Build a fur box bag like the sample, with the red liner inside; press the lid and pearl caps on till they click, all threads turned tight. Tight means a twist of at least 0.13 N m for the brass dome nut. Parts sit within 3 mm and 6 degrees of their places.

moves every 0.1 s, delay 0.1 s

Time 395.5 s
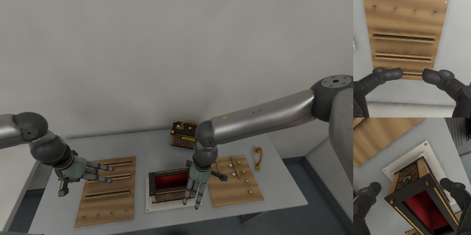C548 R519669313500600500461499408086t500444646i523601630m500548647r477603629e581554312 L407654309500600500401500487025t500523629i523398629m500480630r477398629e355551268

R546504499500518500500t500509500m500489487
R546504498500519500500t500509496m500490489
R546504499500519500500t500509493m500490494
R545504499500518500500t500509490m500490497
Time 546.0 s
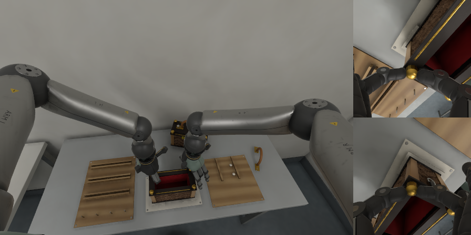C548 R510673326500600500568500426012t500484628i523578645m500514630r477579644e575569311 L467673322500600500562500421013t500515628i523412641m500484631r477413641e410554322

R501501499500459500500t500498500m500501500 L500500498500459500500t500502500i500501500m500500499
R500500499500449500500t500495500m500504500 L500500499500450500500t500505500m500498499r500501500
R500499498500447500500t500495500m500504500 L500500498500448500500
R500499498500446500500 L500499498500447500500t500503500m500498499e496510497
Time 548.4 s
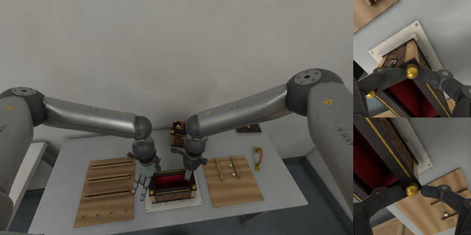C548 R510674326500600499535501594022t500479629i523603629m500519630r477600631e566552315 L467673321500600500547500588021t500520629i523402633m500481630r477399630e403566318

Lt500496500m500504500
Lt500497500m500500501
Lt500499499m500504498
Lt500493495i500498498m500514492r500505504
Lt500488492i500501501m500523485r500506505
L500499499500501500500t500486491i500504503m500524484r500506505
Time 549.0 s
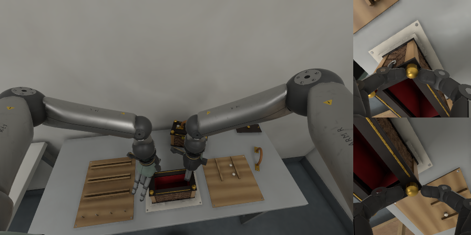C548 R510674326500600499535501594022t500479629i523603629m500519630r477600631e566552315 L467673321500600500547500588012t500516628i523403634m500486629r477400631e403566318

L500499499500508500500t500485491i500505503m500525484r500506505
L500499499500516500500t500484490i500505503m500525483r500506505
L500500499500520500500i500507504r500507505
L500500500500520500500i500507504r500507504
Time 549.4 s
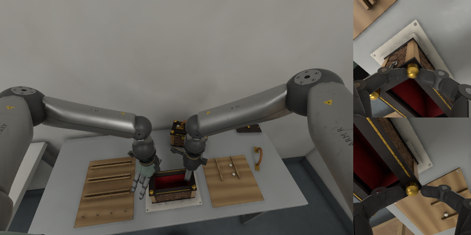C548 R510674326500600499535501594022t500479629i523603629m500519630r477600631e566552315 L467673321500600499557500582012t500516628i523409638m500486630r477406636e403566318

L500500500500515500500i500507504r500504503
L501500500501509500500i500507504r500505503
L501500500501507500500i500507503
L500500500500507500500r500501501
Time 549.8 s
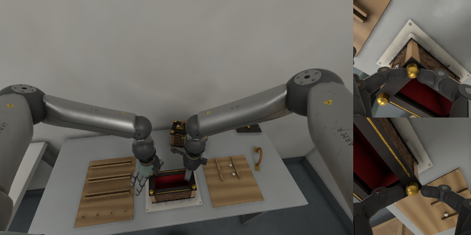C548 R510674326500600499535501594022t500479629i523603629m500519630r477600631e566552315 L467673321500600500574500567012t500515628i523417642m500486630r477412641e404565319

L500500500500507500500i500503501r500501501
L500500500500507500500
L500500499500506500500r500498498
L500500499500506500500
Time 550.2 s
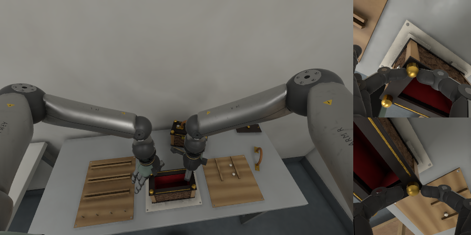C548 R510674326500600499535501594022t500479629i523603629m500519630r477600631e566552315 L467673321500600500581500559011t500515628i523422644m500486630r477415642e404564319

L500500500500507500500
L500500500500507500500
L500500500501507500500
L500500500501507500500
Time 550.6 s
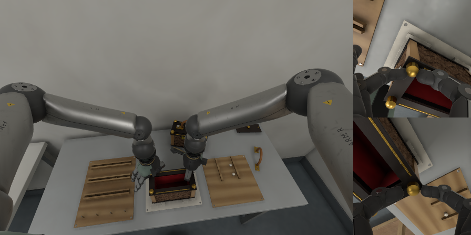C548 R510674326500600499535501594022t500479629i523603629m500519630r477600631e566552315 L467673321500600499586500551011t500515628i523422644m500486630r477416643e404564319

L500500500500507500500
L500499499500498500500
hold
hold
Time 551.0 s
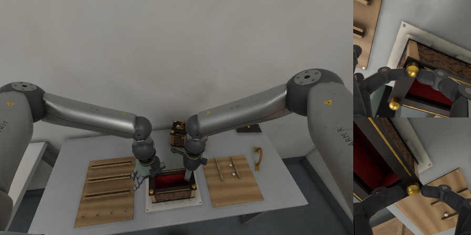C548 R510674326500600499535501594022t500479629i523603629m500519630r477600631e566552315 L467673321500600500588500547011t500515628i523422644m500486630r477417643e404564319

hold
hold
L500500500500506500500
L500500501500512500500
L500500500500514501500
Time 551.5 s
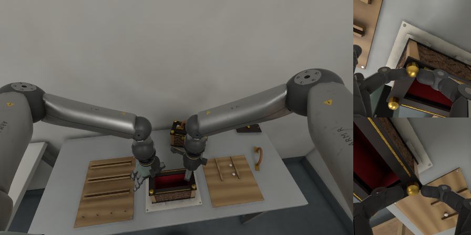C548 R510674326500600499535501594022t500479629i523603629m500519630r477600631e566552315 L467673321500600500591500542011t500515628i523422644m500486630r477417643e404563319

L501500500500514501500
L501500500500514500500
L501500499500513500500
L501500499500509500500
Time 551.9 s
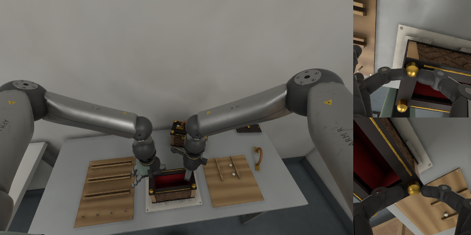C548 R510674326500600499535501594022t500479629i523603629m500519630r477600631e566552315 L467673322499600500597501525011t500515628i523422644m500486630r477417643e405562320

hold
hold
R500499500
R500500502
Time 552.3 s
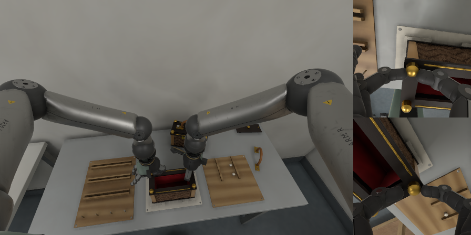C548 R510674326500600499535501594023t500479629i523603629m500519630r477600631e566552315 L467673322500600500598500518011t500515628i523422644m500486630r477417643e406562320

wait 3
L501499499500500500500
Lt500486491m500525481
hold
hold
L501499499500500500500
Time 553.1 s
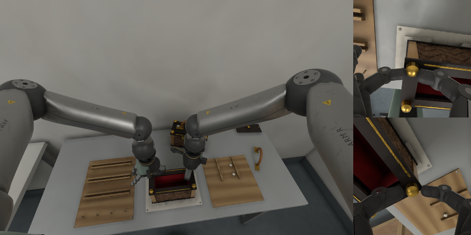C548 R510674327500600499535501594023t500479629i523603629m500519630r477600631e566552315 L467673321500600500598500518011t500515628i523422644m500486630r477417643e405562320

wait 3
Rt500502500m500498500r500502498 Lt500490494m500519488r500496498
Rt500505500m500496500 Lt500497498m500506497r500499499
Rm500496501 Lt500501500m500500501r500501500
Rt500504500m500496500 Lm500499500
Rt500499500m500498500 Lt500501500r500500501
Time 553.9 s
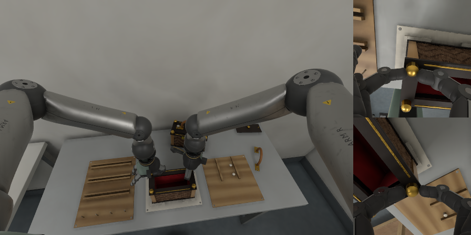C548 R510674327500600499535501594016t500483629i523603629m500516631r477600632e566552315 L467673321500600500598500518012t500515628i523422644m500485631r477417643e405562320

Rt500505496i500497503m500490494r500501499 Lt500502500m500499499r500498499
Rt500511493i500494505m500481488r500499501 L500500499t500504500i500496498m500497499r500496498
Rt500516489i500494505m500476483r500496504 Lt500507501i500489494m500495499r500491494
Ri500494505m500478485r500494505 Li500483491m500495500r500488492
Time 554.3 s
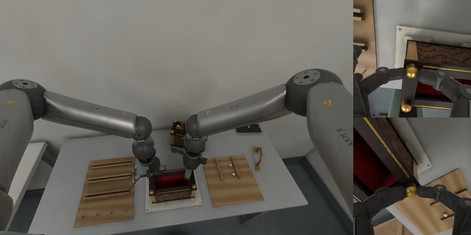C548 R510674327500600499535501594013t500483628i523600631m500513629r477598633e566552315 L467673322500600500598500518016t500517628i523421644m500483630r477415642e405562320

Rt500517490i500494505m500476484r500494505 Lt500503501i500486492m500497501r500487491
R500498499500502500500i500494505r500494504 Li500488492m500499501r500491493
R501498498500509500500t500516490i500494504 Lr500495495
R501499497500517500500 Lr500496496
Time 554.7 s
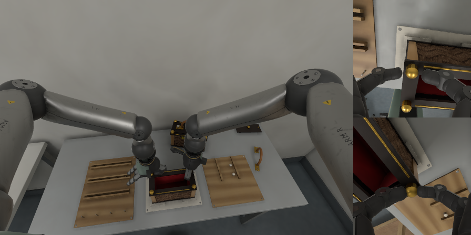C548 R510674326500600499536501593012t500484628i523593637m500514630r477591639e566552315 L467673321500600500598500518026t500522629i523404635m500479631r477402633e405562319

R501499497500520500500i500497502r500502499 Li500496496r500496496
R501499498500520500500i500496503 Li500496496r500498498
R501499498500520500500
R501499498500519500500i500499501
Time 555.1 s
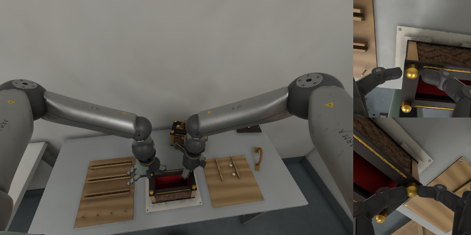C548 R510674326500600499560501580012t500484628i523588640m500514630r477587641e568555314 L467673321500600500598500518026t500522629i523402633m500479631r477402633e405562319

R501500498500515500500i500502499 Lr500495495
R500500498500509500500
R500500498500507500500 Lr500494495
R500500499500507500500
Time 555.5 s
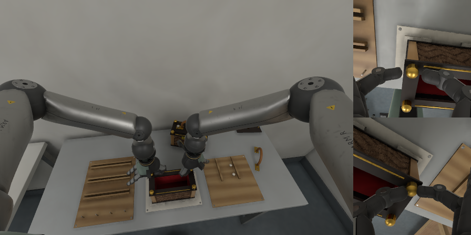C548 R510674326500600499576501565011t500485628i523588641m500513630r477589640e569557314 L467673321500600500598500518025t500522629i523402633m500479631r477403634e405562319

R500500499500507500500
R500500499500506500500
R500499499500500500500
hold
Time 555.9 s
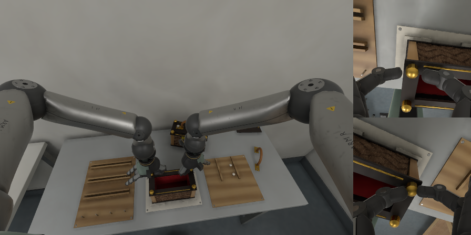C548 R510674326500600499582501557011t500485628i523589640m500513630r477589640e569558314 L467673321500600500598500518025t500522629i523402633m500479631r477398630e405562319

hold
hold
hold
R500500499501506500500
R500500499501512500500
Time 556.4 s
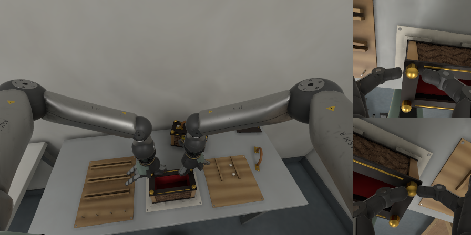C548 R510674326500600499581501559011t500485628i523589640m500513630r477589640e569557314 L467673321500600500598500518025t500522629i523402633m500479631r477398629e405562319

R501500499500515500500
R501501499500514500500
R501501499500509500500
hold
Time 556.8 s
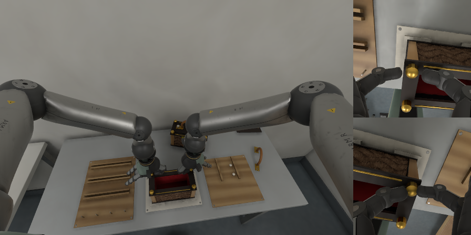C548 R510674326500600500591500542011t500485628i523589640m500513630r477589640e570559314 L467673321500600500598500518025t500522629i523402633m500479631r477398629e405562319

hold
R501499499
hold
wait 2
Rt500513492m500479486
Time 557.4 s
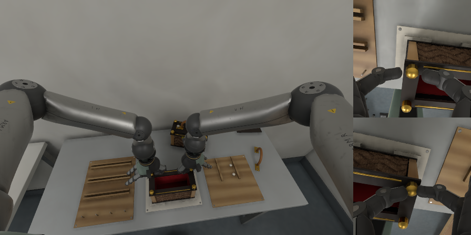C548 R510674326500600499592500540011t500485628i523589640m500513630r477589640e571559314 L467673321500600500598500518025t500522629i523402633m500479631r477398629e405562319

Rt500506497m500490495
Rt500499500m500499500
R500500499m500501500
Rt500499500
Rt500499500m500501500
Rt500497500m500502500
Rt500493500i500503498m500506500r500503498
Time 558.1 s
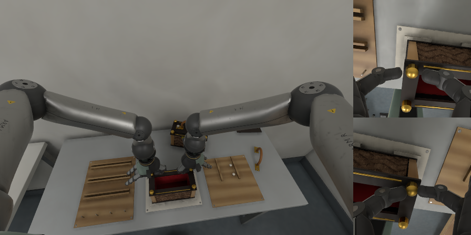C548 R510674326500600499592500540014t500483628i523589640m500515630r477589640e570559314 L467673321500600500598500518025t500522629i523402633m500479631r477398629e405562319

Ri500507495m500507500r500506496
Rt500496500i500510492m500504500
Rt500499500i500508493r500505496
Rt500500501i500507494r500504497
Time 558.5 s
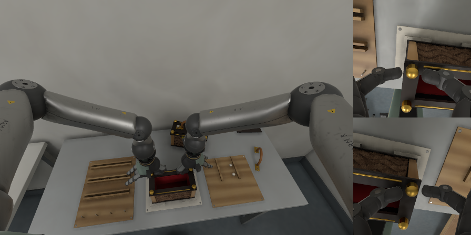C548 R510674326500600499592500540026t500477628i523595635m500521630r477593637e570559314 L467673321500600500598500518025t500522629i523402633m500479631r477398629e405562319

Ri500507494r500504497
Rr500504497
Ri500504496r500504496
R501498499i500504496r500504496
R501489499 L500491499
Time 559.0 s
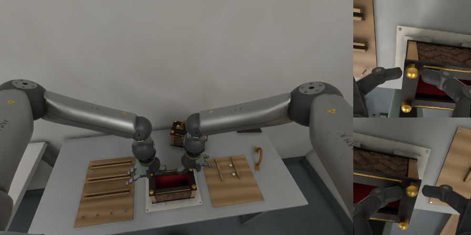C548 R510674326500600499592500540026t500477629i523599632m500521630r477596635e570559314 L467673321500600500598500518025t500522629i523402633m500479631r477398629e405562319

R501477499i500504496r500504497 L501480499500501500500
R500463499 L501468499
R500454498 L500460498
R501456498r500504496 L501457498
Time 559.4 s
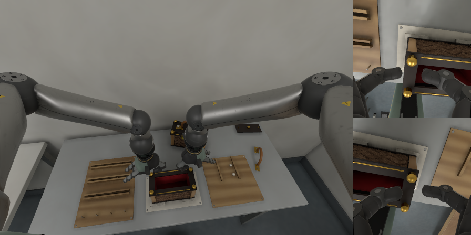C548 R510662326500600500592500540026t500477629i523599633m500521630r477598633e572553314 L467663321500600500598500517025t500522629i523402633m500479631r477397629e404557319

R501464498i500504496r500504496 L501457499500499500500
R501478499 L500463500
Rr500503498 L500471500e501474499
R500499500i500504496 L501482499
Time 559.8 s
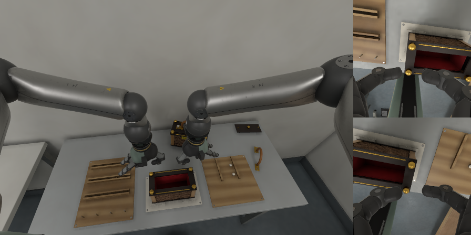C548 R510649326500600500592500540026t500477629i523598633m500521630r477599632e575544313 L467646321500600500598500518025t500522629i523402633m500479631r477397629e400547319

Rr500504497 L501493499
hold
Ri500504496r500501499
hold
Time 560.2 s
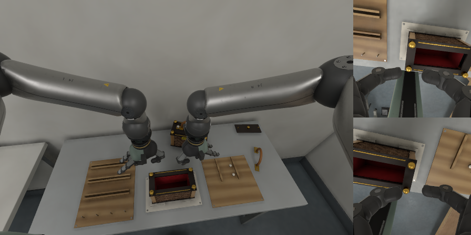C548 R510650326500600499592500540026t500477629i523598633m500521630r477602630e575544313 L467644321500600500598500518025t500522629i523402633m500479631r477397629e401543318

B500495506
Rr500502498 B500486518
Ri500506494 B500474534
B500463548
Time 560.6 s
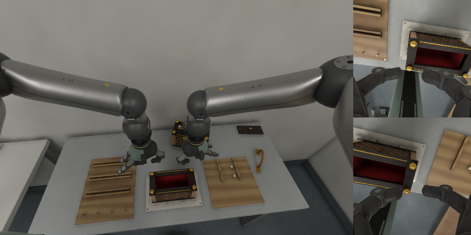C548 R511650326500600499592500540026t500477629i523598633m500521630r477601631e577544313 L468644321500600500598500518025t500522629i523402633m500479631r477397629e403543318

Ri500504496 B501454557
Ri500504496 B501448565
B502446569
Ri500504496 B502446570
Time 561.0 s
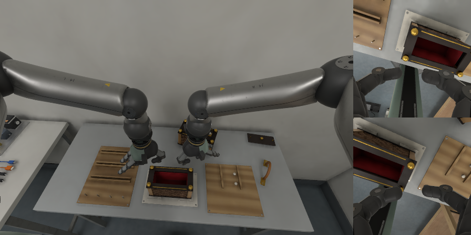C548 R510650326500600500592500540026t500477629i523598633m500521630r477601631e575544312 L467644321500600500598500518025t500522629i523402633m500479631r477397629e401543322

B502448567
B501452562
B501460552
Ri500504496 B500470539
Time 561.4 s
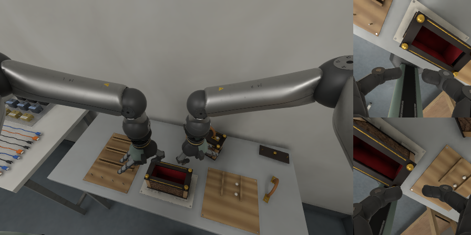C548 R510650326500600499592500540026t500477629i523598633m500521630r477601631e574544312 L467644322500600500598500518025t500522629i523402633m500479631r477397629e400543320

B500481524
B500492510
hold
Ri500504496
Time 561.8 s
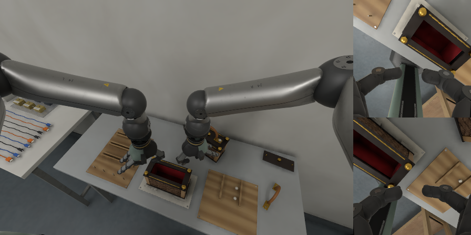C548 R509650326500600499592500540026t500477629i523598633m500521630r477601631e574544313 L466644322500600500598500518025t500522629i523402633m500479631r477397629e399543318

hold
hold
hold
Ri500504496
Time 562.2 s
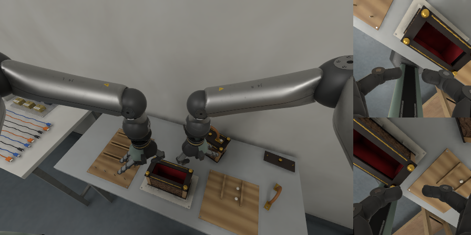C548 R510650326500600499592500540026t500477629i523598634m500521630r477601631e575544313 L467644321500600500598500518025t500522629i523402633m500479631r477397629e401543318

hold
hold
hold
R500501499 L500501499
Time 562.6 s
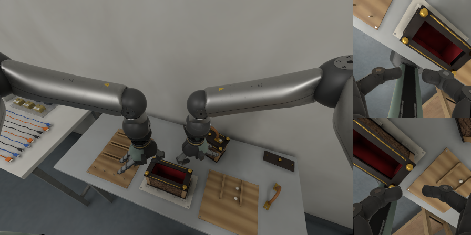C548 R510650326500600499592500540026t500477629i523597634m500521630r477601631e575544313 L467644321500600500598500518025t500522629i523402633m500479631r477397629e401543318

R501508499i500504496e500509500 L501508499e501509500
R501516498e500518500 L501516498e500518500
R501522498e500524500 L500522498e500524500
R500525499e499525500 L500525499e501525501
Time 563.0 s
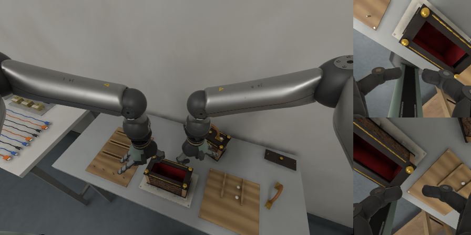C548 R510650326500600499592500540026t500477629i523597634m500521630r477601631e575543313 L467644321500600500598500518025t500522629i523402633m500479631r477397629e401541318

R500525499i500504497e499525501 L500525499e501524500
R500522499e499523500 L501521499e501522500
R501517499e500520500 L501517499e500520500
R501509499i500504496e501512500 L501509498e500513500
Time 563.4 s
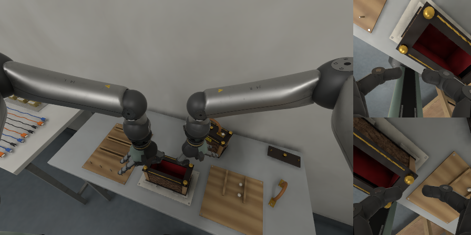C548 R510651326500600499592500540026t500477629i523599632m500521630r477601631e575544313 L467645321500600500598500518025t500522629i523402633m500479631r477397629e401542318

hold
Ri500504497 L500499499
Ri500502498 L500500499
Ri500503497
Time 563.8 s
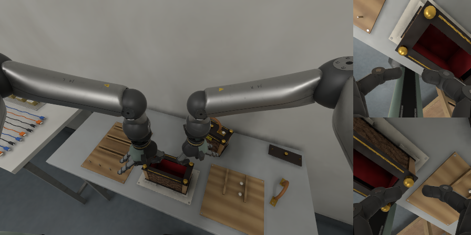C548 R510650326500600499592500540026t500477629i523601631m500521630r477601631e575545313 L467644321500600500598500518025t500522629i523402633m500479631r477397629e401543318

hold
R500497499
R500493499
R501493498
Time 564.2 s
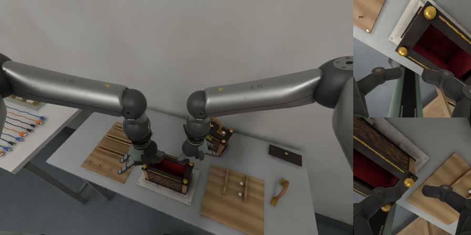C548 R510650326500600499592500540026t500477629i523602629m500521630r477601631e575545313 L467645321500600500598500518025t500522629i523402633m500479631r477397629e401543318

R501496498
hold
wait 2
Rt500498503m500502503
Rt500487511m500514512
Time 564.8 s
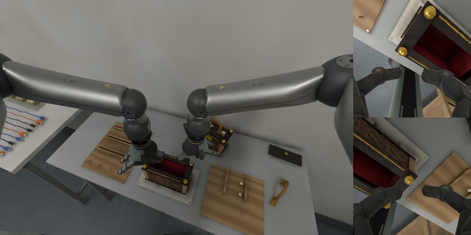C548 R510649326500600499592500540026t500477629i523603629m500521630r477601631e575544313 L467645321500600500598500518025t500522629i523402633m500479631r477397629e401543318

Rt500468517m500534517
Rt500456513m500543512
Rt500463506m500536504
Rt500475499m500521499
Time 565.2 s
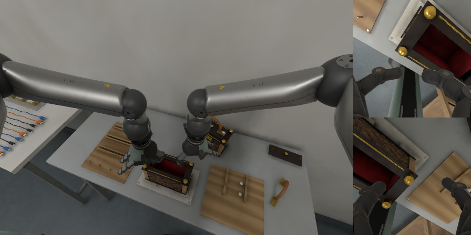C548 R510649326500600499592500540099t500443647i523603629m500560648r477601631e575544313 L467645321500600500598500518025t500522629i523402633m500479631r477397629e401543318

Rt500488498
hold
Rr500502498
R509496501500506500500t500503500m500496500 L492497502
R523491504500514500500t500507500m500493500 L479492507
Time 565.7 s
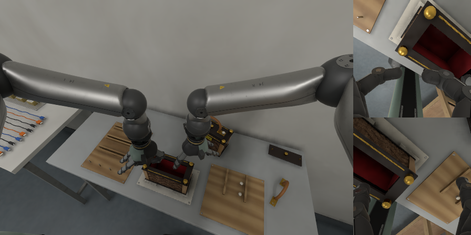C548 R510649326500600499592500540126t500425645i523603629m500574647r477601631e575544313 L467645321500600500598500518025t500522629i523402633m500479631r477397629e401543318

R539491507500524500500t500509499m500490499 L467488512
R552495509500534500500t500510499m500490499 L460487515
R559498511501538500500t500508499m500490500 L458486516
R562500511501539500500t500507499m500490500 L456485516
